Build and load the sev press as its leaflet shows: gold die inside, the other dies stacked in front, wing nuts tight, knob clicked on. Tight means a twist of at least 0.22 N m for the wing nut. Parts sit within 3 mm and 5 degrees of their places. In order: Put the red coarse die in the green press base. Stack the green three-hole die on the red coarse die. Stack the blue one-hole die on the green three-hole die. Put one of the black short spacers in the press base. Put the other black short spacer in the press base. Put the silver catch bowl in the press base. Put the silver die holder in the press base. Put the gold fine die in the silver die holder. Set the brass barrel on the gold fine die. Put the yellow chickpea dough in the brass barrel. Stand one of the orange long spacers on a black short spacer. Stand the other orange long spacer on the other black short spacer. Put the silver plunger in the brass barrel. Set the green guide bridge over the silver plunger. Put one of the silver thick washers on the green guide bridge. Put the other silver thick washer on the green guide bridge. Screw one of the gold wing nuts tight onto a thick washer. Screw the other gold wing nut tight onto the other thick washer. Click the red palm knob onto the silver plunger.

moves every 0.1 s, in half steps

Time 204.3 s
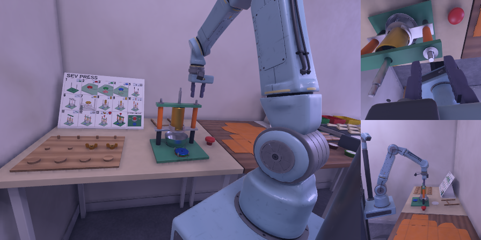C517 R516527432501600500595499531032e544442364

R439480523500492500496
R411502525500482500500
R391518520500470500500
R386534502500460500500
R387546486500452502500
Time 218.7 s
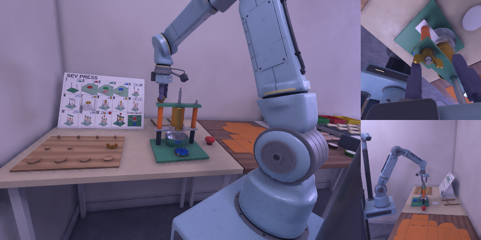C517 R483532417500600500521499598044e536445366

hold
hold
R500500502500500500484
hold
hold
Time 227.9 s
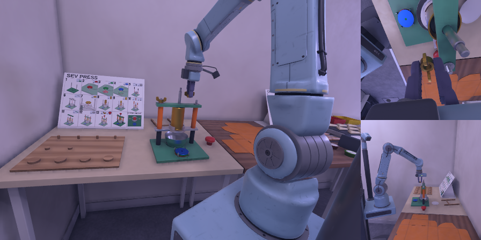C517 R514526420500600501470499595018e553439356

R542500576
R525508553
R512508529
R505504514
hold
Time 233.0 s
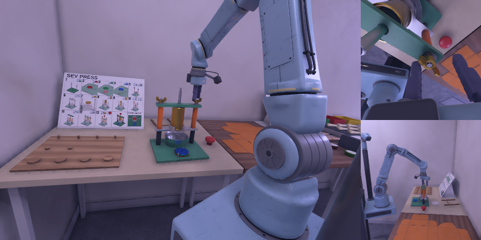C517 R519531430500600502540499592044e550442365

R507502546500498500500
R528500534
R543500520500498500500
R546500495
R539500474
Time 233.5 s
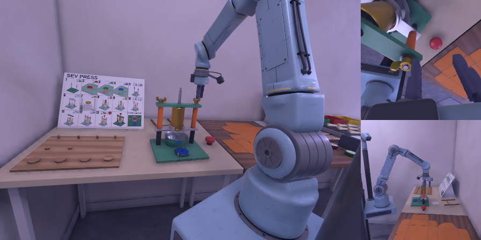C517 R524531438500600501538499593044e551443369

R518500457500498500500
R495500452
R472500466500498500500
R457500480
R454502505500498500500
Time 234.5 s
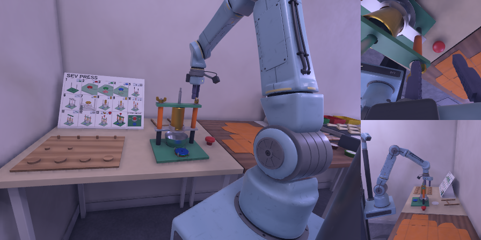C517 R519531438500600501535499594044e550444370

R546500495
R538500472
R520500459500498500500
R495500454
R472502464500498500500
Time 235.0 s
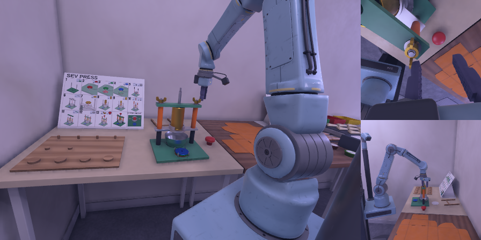C517 R526531431500600501534499594044e553441364

R457500478500498500500
R454502505
R459502526500498500500
R480500541500498500500
R503500546
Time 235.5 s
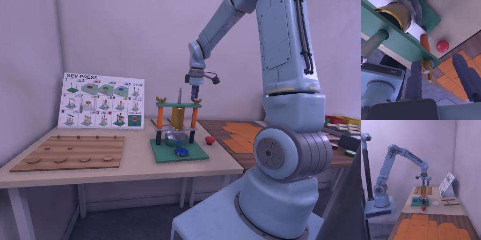C517 R517531433500600501532499595044e550443368

R526500537500498500500
R543502522
R546500497500498500500
R539500476
R520500459
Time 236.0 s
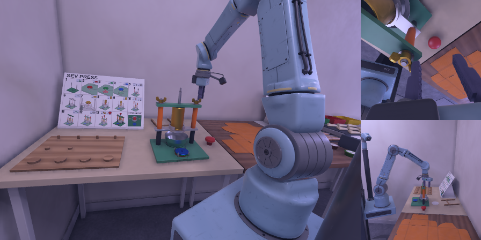C517 R526532436500600501531499595044e552443368

R497500452
R474500465
R461500480
R468500494
R484500497
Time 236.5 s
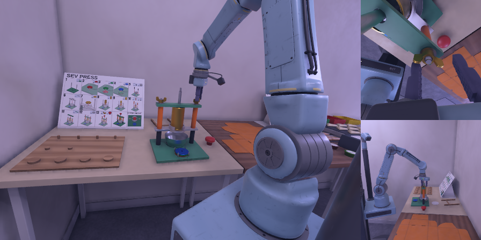C517 R521532429500600501531499595044e552441364

hold
hold
R500500500500500500484
hold
R500500502
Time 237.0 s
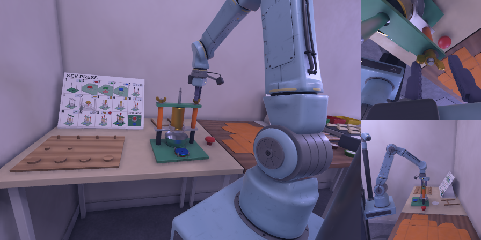C517 R520532429501600501531499595033e551441364

hold
hold
R500500500500510500500
R498500500500522500500
R496500500500528500500
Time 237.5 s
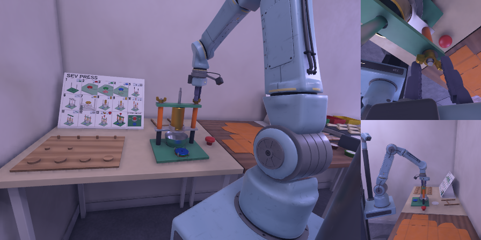C517 R520532429500600501538499593028e551441364

R496500502500530500500
R496500502500530500500
R498500502500530500500
R498500502500530500500
R498500502500530500500
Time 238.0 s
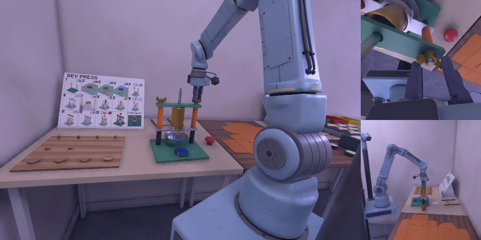C517 R519532430500600501562499579028e550442364

R498500502500528500500
R498500502500524500500
R498500502500522500500
R498500502500522500500
R498500502500518500500
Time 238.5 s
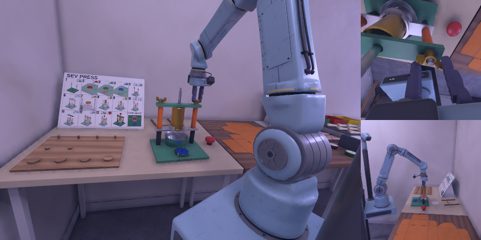C517 R519532430500600501578499563028e549442364

R500500502500512500500
R500500502500508500500
R500500502500508500500
R500500502500508500500
R500500502500508500500
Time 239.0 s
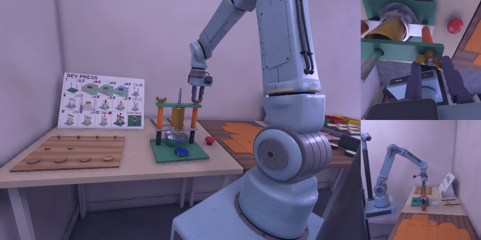C517 R518532430500600501582499557029e548442365

R500500502500510500500
R500500502500512500500
R500500502502512500500
R500500502502512500500
R500500502500512500500
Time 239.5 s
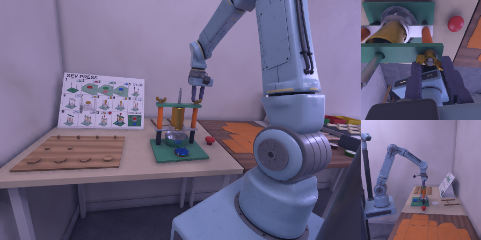C517 R518532431500600501587499550029e548442364

R500500500500498500500
hold
hold
hold
hold
R500498500500492500507
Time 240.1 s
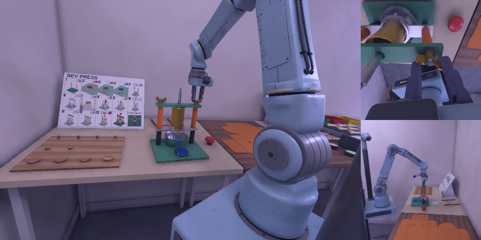C517 R518532431500600501586499551028e548442364

R502496498500484500500
R502486498500486500500
R502474498500492500500
R504472496500494500500
R512476491500492500500
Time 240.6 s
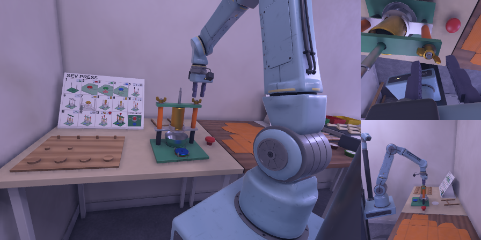C517 R519527430500600502580499559035e550441362

R529488482500484500500
R549506475500474500524
R567532474498460500500
R577558482498450500500
R576578496500442500500
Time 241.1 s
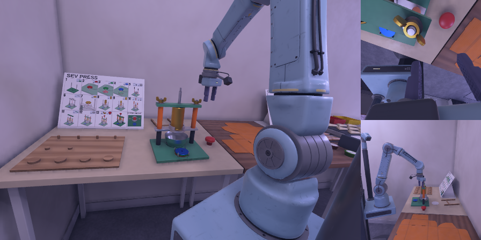C517 R533532425500600501559499580057e555439358

R567590510500438500500
R551600523500440500500
R536602528500448500500
R520602529500458500500
R508594528500470500500
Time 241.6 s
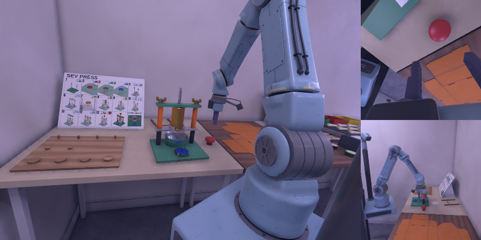C517 R545559430500600500513500599059e556446378

R499576520500482500500
R497554514500490500500
R498528508
hold
R500500500502500500500
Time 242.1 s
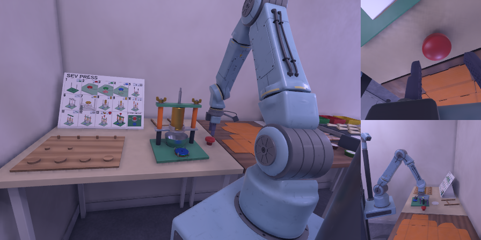C517 R545571434500600499503501600059e556453389

hold
hold
R500518500502500502500
R500536502
R500540502
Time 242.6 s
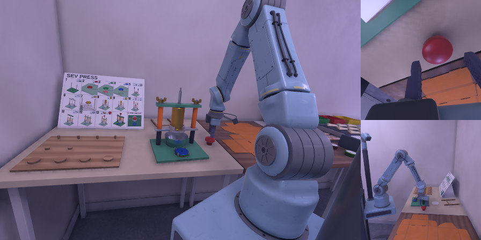C517 R545575434499600501503499600059e555455391

R500534500
R500532500
R500530502
R500518502
R500504504
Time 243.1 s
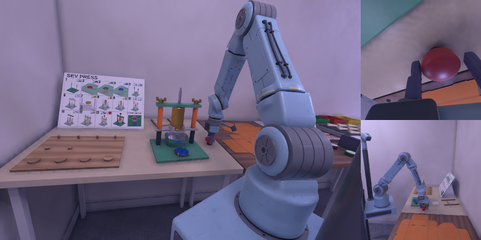C517 R545583434499600501503499600059e554460397

hold
hold
R500500500500500502483
hold
hold
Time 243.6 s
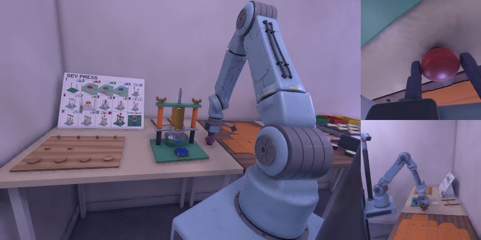C517 R545583435499600501503499600049e555460397

hold
hold
hold
R500500500500500500490
hold
hold
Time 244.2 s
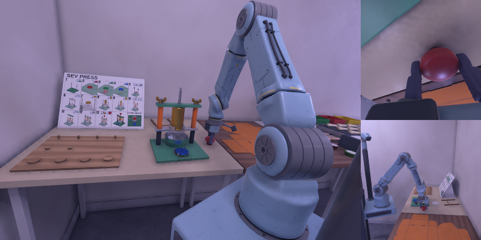C517 R545583435499600501503499600048e555460397

hold
hold
R500476500
R498448502
R498418504
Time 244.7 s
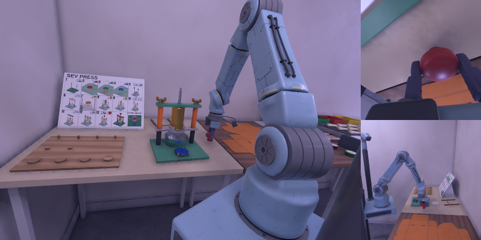C517 R545578435499600501503499600048e556456393

R496400508500498500500
R492390508
R488386509500498498500
R482384507500498498500
R474384503500496500500
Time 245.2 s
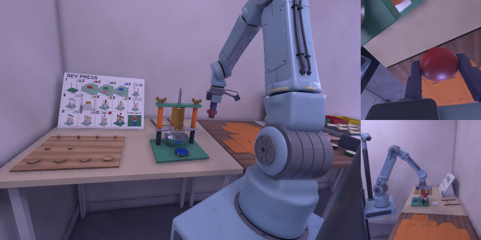C517 R542545437499600502501498600048e558445375

R462392498498496500500
R448398495
R433410490498498500500
R421422482500496500500
R408434475500494500500
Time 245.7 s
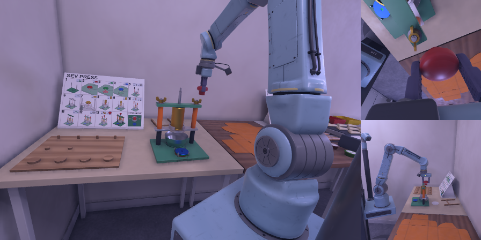C517 R525520433499600501498499600048e556441363

R404444469
R406454463498496498500
R414466461498496498500
R434486466500496500500
R456502474
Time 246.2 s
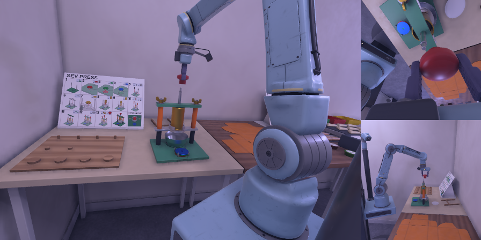C517 R503511424500600501495499600048e550440360

R477504485
R490502495
R498502498
hold
R500500500
hold
R502500500
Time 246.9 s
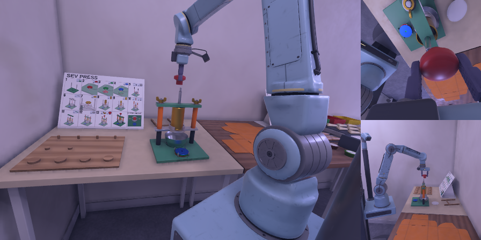C517 R501511422500600501495499600048e549440360

R508508492500500502500
R513516483
R511518487
R504520496
hold
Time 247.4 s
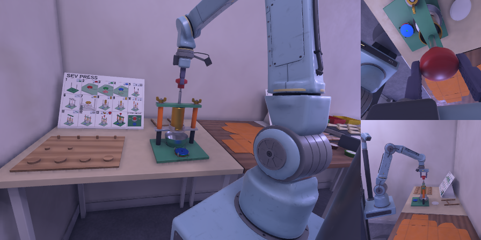C517 R503515420499600501495499600048e551440358

R500504500
R500500500502500502500
hold
hold
R500520500
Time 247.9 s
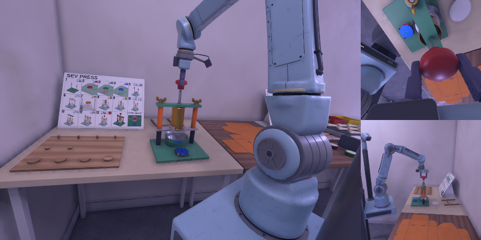C517 R503516420498600502495498600048e551440358

R500534500
R500510500
R500488500
R500484502
hold
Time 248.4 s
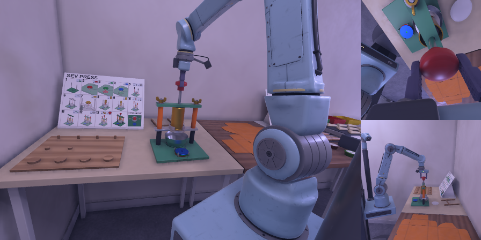C517 R503517420498600501495499600048e550440358

hold
hold
R500504500
R500510500
hold
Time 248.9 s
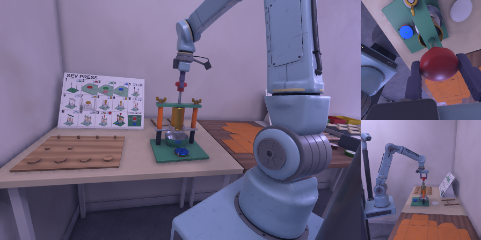C517 R503518420498600501495498600048e550440358

hold
hold
R500500500500500500510
R500500500500500500508
hold
hold
